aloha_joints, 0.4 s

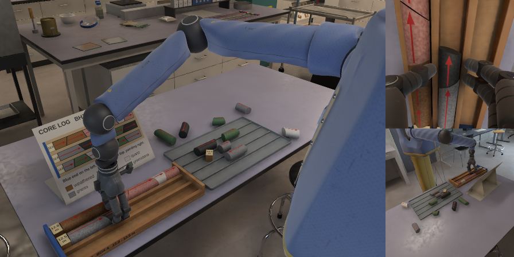R joints 89 11 -111 93 -69 -6 12, 730 75 58, 6 -2 -100, -94 35 -6, 46, tips 0 -35 176, 15 34 178, -15 34 178. Torso joints 747. Base. Camera 102 650 857, 42 -75 -51, -87 -49 0
[1.548, 0.192, -1.942, 1.626, -1.206, -0.106, 0.215, 0.30, 0.000, -0.035, 0.176, 0.015, 0.034, 0.178, -0.015, 0.034, 0.178, 0.747, 0.000, 0.000, 0.000]

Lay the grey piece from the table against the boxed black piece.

[1.609, 0.281, -1.920, 1.727, -1.233, -0.079, 0.147, 0.31, 0.000, -0.036, 0.177, 0.015, 0.034, 0.178, -0.015, 0.034, 0.178, 0.747, 0.000, 0.000, 0.000]
